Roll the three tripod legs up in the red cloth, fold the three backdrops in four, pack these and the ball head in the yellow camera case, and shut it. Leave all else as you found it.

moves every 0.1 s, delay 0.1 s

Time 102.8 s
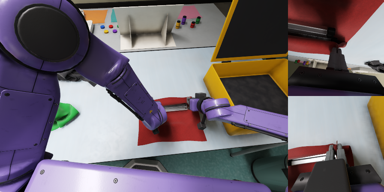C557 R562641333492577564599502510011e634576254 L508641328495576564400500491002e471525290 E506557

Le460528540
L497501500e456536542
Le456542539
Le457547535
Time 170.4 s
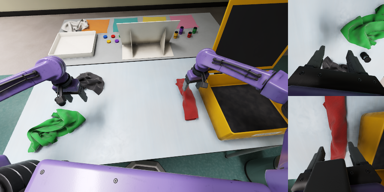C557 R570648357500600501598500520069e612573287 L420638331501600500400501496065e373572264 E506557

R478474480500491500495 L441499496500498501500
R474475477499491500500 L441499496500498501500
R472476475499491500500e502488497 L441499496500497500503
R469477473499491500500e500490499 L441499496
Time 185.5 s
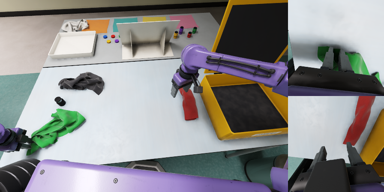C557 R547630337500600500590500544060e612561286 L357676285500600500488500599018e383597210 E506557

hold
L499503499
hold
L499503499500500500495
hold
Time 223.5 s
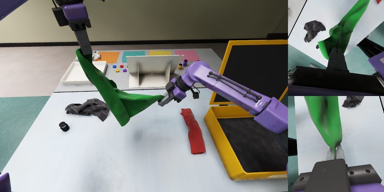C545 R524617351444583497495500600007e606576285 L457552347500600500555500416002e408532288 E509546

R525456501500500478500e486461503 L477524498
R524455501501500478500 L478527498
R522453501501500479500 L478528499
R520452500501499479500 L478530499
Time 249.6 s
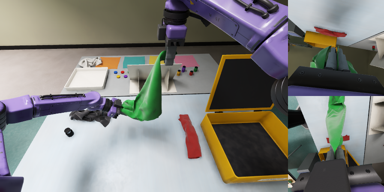C545 R526563350500600500494500600007e571534283 L489646356584555507493500600007e395570297 E509546

R511521501 L454478490498502522500
R512522501e520509503 L456478491498501522500
R512523500 L458476491498501522500
R512524500 L461475492498501522500
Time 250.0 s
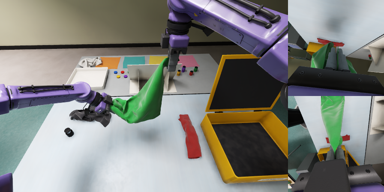C545 R529571351500600500494500600007e577535284 L471638352566575504494500600007e392556290 E509546

R513526500 L463473493498501522500
R514528500 L464471493499501522500
R515530500 L465468493499501522500
R516533501 L466465493499501522500
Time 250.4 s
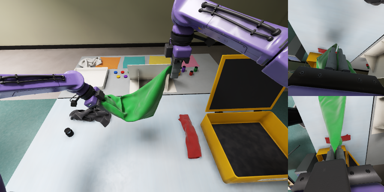C545 R533579351500600500494500600007e583538284 L459630350547588503494500600007e394543285 E509546

R516535501e520516502 L467463493498501522500
R517537501e521518502 L468460494498500522500
R518537501e521518502 L470459494498500522500
R517536501e519517501 L473459495499500520500
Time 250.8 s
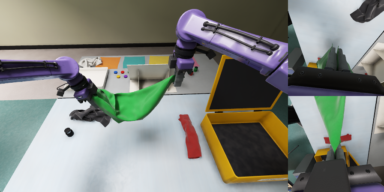C545 R539590351500600500494500600007e590543285 L448618348525597502495500600007e399531279 E509546

R515534500 L477463495499501518500
R512526500 L483471496499501514500
R508518500 L489480497499501510500
R504510500 L494489498499500506500
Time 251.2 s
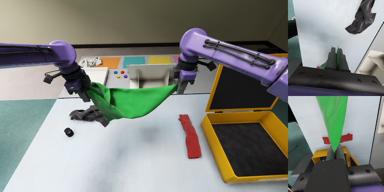C545 R544601351500600500494500600007e595548285 L440606346505600501495499600007e406523274 E509546

hold
hold
hold
hold
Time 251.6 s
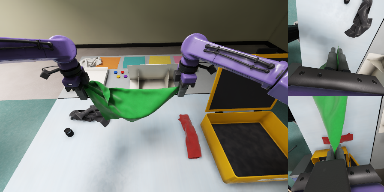C545 R545604351500600500494500600007e596549285 L439604346500600500495500600007e408521273 E509546

hold
hold
hold
hold
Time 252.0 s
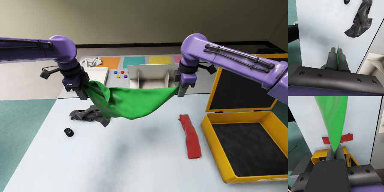C545 R545604351500600500494500600007e596549285 L439604346500600500495500600007e408521273 E509546

hold
R501499500 L499499500
R502499500 L497499500
R503500500 L495500500
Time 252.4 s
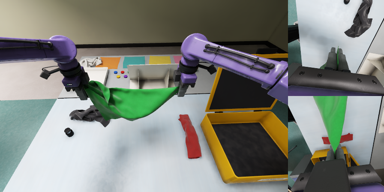C545 R545604351500600500494500600007e596549285 L439604346500600500495500600007e408521273 E509546

R503500500 L494500499
R503500500 L494500499
R503500500 L494500499
R503500500 L494500499
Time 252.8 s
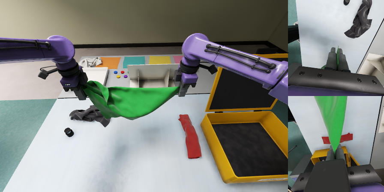C545 R546604351500600500494500600007e597549285 L437604346500600500495500600007e407521272 E509546

R503500500 L495500499
R503500500 L495499499
R503500500 L494499500
R503500500 L494499500
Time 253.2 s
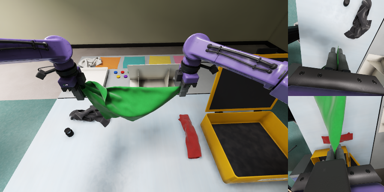C545 R547604351500600500494500600007e597549284 L435604346500600500495500600007e406521272 E509546

R503499500 L494500500
R503499500 L494500499
R503500500 L494500499
R503500500 L494500499
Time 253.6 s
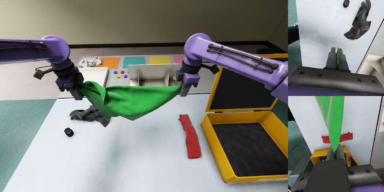C545 R548604352500600500494500600007e598549284 L433604346500600500495500600007e405521271 E509546

R503500500 L494500499
R503500500 L494500499
R503500500 L494500499
R503500500 L494500499
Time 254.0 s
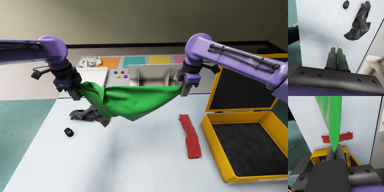C545 R548604352500600500494500600007e598549284 L431604345500600500495500600007e404522270 E509546

R503500500 L494499500
R503500500 L494499500
R503500500 L494499500
R503500500 L494500499
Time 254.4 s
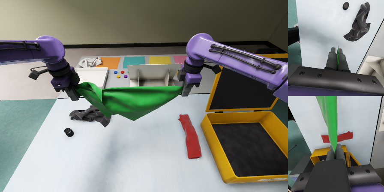C545 R549604352500600500494500600007e599549284 L429604345500600500495500600007e404522270 E509546

R503499500 L494500499
R503499500 L494500499
R503499500 L494500499
R503500500 L494500499
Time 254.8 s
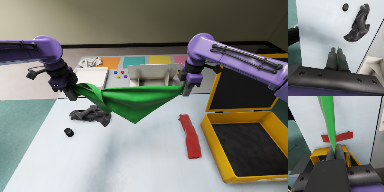C545 R550604352500600500494500600007e599549283 L427604345500600500495500600007e403522269 E509546

R503500500 L494500499
R503500500 L494500500e494504499
R503500500 L494499500
R504500500 L494499500
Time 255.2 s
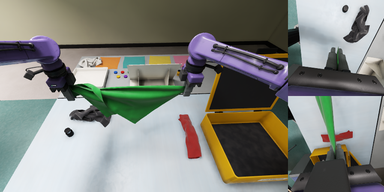C545 R551604352500600500494500600007e600549283 L425604345500600500495500600007e402523268 E509546

L494499499
R504500499 L494500499
L495500499
R504500500 L495500499e492507499
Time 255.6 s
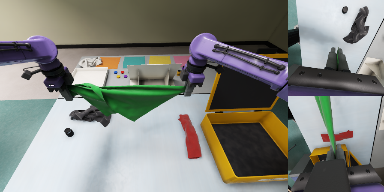C545 R552604352500600500494500600007e600550283 L423604345500600500495500600007e400524268 E509546

R503500500 L494500499e483515499
Le481517499
R501500500 L496500500
hold
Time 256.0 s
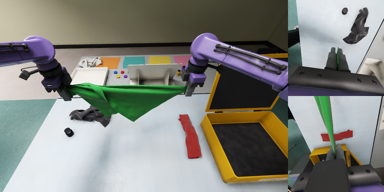C545 R553604352500600500494500600007e601550282 L421604345500600500495500600007e396527267 E509546

hold
hold
hold
hold
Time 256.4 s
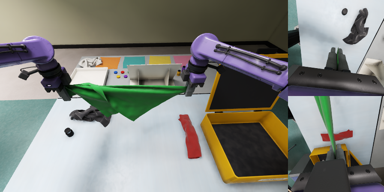C545 R553604352500600500494500600007e601550282 L421604345499600500495500600007e395528267 E509546

hold
hold
hold
hold
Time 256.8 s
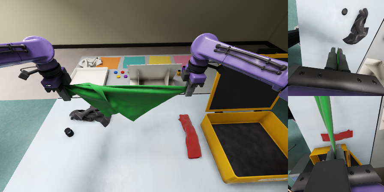C545 R553604352500600500494500600007e601550282 L421604345500600500495500600007e395528268 E509546

R502500495 L508504492497502499500e473535504
R504502488 L506504487499501499500e452569503
R507505477 L506506477500500499500e445583496
R509508467e528502481 L504506470e457575488
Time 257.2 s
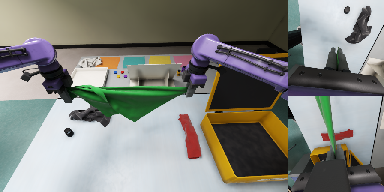C545 R554604350500600500494500600007e602549282 L423605342500600498496502600007e388536268 E509546

R513511458e533504476 L509510460e470565485
R517515453e535506472 L516514454e477564485
R519518454e533507471 L518517454500500501500e484563487
R516520457e529508473 L517519458
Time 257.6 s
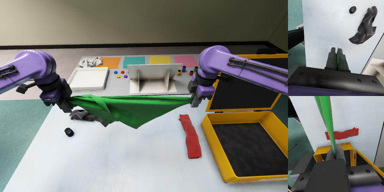C545 R558608337500600501494499600007e612550275 L426608330500600500495500600007e376560264 E509546

R513521463e525510476 L514521464
R511522469 L512523469e497538491
R510524475 L511524475e497528489
R508525481 L509525480e498518489
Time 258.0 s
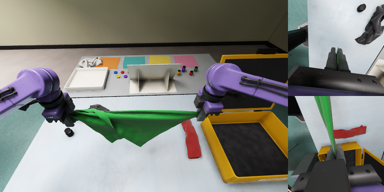C545 R563615325500600501494499600007e621553266 L431615318500600501495499600007e373578261 E509546

R506526489 L507525488e499511492
R503527495 L505527495e500505496
R501529503 L503529503e499500498
R500532509 L501532509
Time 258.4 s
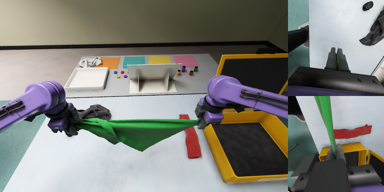C545 R564623322500600500494500600007e624557264 L433623315500600500495500600007e373583258 E509546

R499535515 L500534515
R499537520 L500536520
R499539523 L500537524
R499539526e487520521 L500539527
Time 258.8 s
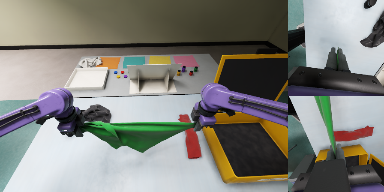C545 R564635326500600500494500600007e622561268 L433635319499600499495501600007e373579260 E509546

R499539528e486521521 L500539529
R498538529e485522521 L500539529
R499537528e484520520 L500537529
R498535527e483519519 L500536528
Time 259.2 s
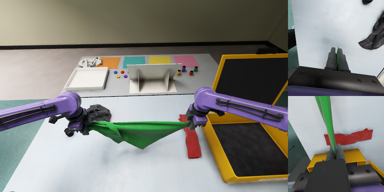C545 R563647335500600499494501600007e618567275 L433647328499600499495501600007e377567270 E509546

R498533526e483518517 L501535527
R498531526e482519517 L502534525
R498530526e481519517 L503534525
R497529526 L503534526
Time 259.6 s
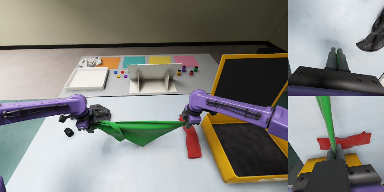C545 R563658343500600500494500600007e612573281 L434659336499600499495501600007e383563281 E509546

R497529526 L504533526
R496528526 L504533527
R496527527 L505532527
R495526528 L505532527
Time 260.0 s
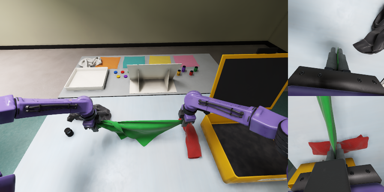C545 R562668352500600500494500600007e605580286 L435670344500600499495501600007e391564292 E509546

R495525529 L506532528
R495524528 L506531528
R495522527 L507529526
R495519524 L506525523
